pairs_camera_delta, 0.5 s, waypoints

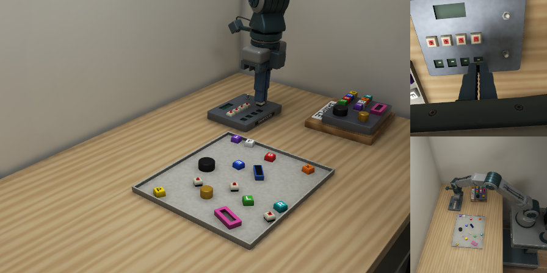R 127 -93 1160, -3 89 45, 63 -33 70, 3. Base. Camera 1318, 2 -89 -45

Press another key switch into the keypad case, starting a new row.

position x=-2 y=+9 z=+4 rotation rx=+0.1 ry=+0.4 rz=+0.2 grip=-3 | base forward=+0 left=+0 turn_left=+0.0
